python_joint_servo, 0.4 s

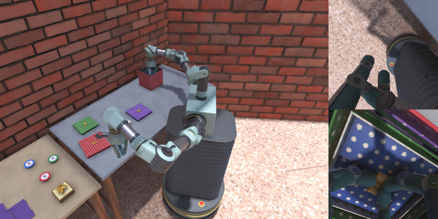R joints 115 65 -114 61 -119 115 -16, 481 -597 929, -1 0 -100, -87 48 1, 8, tips 0 -18 132, 5 6 132, -8 6 131. L joints 143 64 -117 97 -119 139 -68, 402 420 1086, 0 0 -100, 69 -72 0, 32, tips 0 -34 130, 16 -14 157, -15 -7 155. Torso joints 259. Base. Camera 57 1057 1936, 14 -75 -64, -98 -18 -1
right.servo_j([1.999, 1.135, -1.998, 1.057, -2.071, 2.008, -0.272])
right.gripper.move(0.008)
right.move_thumb(0.000, -0.018, 0.132)
right.move_index(0.005, 0.006, 0.132)
right.move_middle(-0.008, 0.006, 0.131)
left.servo_j([2.495, 1.115, -2.043, 1.689, -2.079, 2.431, -1.186])
left.gripper.move(0.032)
left.move_thumb(0.000, -0.034, 0.130)
left.move_index(0.016, -0.014, 0.157)
left.move_middle(-0.015, -0.007, 0.155)
torso.move(0.259)
base.move(0.000, 0.000, 0.000)

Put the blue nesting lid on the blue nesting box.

right.servo_j([2.089, 1.099, -2.038, 1.008, -2.106, 2.108, -0.351])
right.gripper.move(0.013)
right.move_thumb(0.000, -0.022, 0.132)
right.move_index(0.007, 0.007, 0.132)
right.move_middle(-0.011, 0.007, 0.131)
left.move_thumb(0.000, -0.033, 0.130)
left.move_middle(-0.015, -0.008, 0.155)
